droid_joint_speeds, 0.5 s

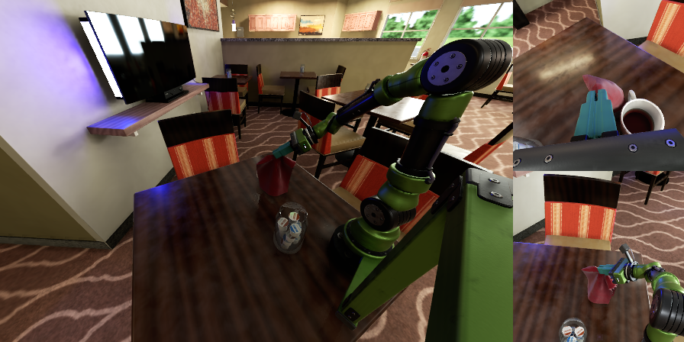R joints 26 0 -5 132 55 63 43, 375 -25 1039, 62 53 -58, 65 -76 0, 2. Camera 40 437 1385, 55 -57 -61, -72 -69 0

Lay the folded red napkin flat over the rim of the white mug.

[0.06, 0.36, -0.05, -0.29, -0.01, 0.09, -0.14, 1.00]
